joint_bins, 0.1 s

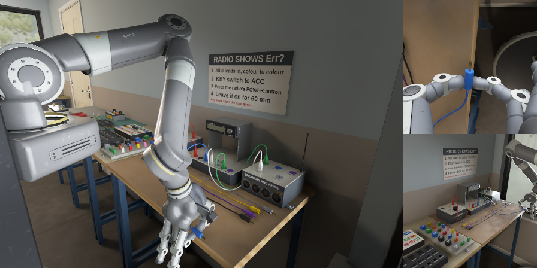R joints 25 70 -48 139 -36 -74 -125, 205 -330 874, 29 -13 -95, -85 41 -32, 8, tips 0 -19 157, 30 112 167, 0 12 159, -30 108 171. Torso joints 917. Base. Camera -263 -508 1323, 90 32 -29, 34 -94 1

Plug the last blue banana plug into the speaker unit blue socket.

120 131 120 122 104 127 127 0 128 128 128 128 126 130 128 127 128 128 127 128 128 128 128 128
